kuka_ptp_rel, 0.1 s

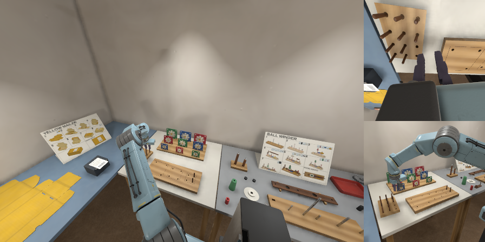R joints 37 66 -28 59 11 66 -6, 507 -522 126, 1 -8 -100, -97 -25 1, 20. Torso joints 584. Base. Camera -29 100 817, 30 -82 -50, -94 -34 0

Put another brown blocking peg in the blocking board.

PTP_REL {A1 0.54, A2 1.65, A3 0.99, A4 -2.70, A5 -1.23, A6 0.49, A7 0.97}
GRIP(20.0)
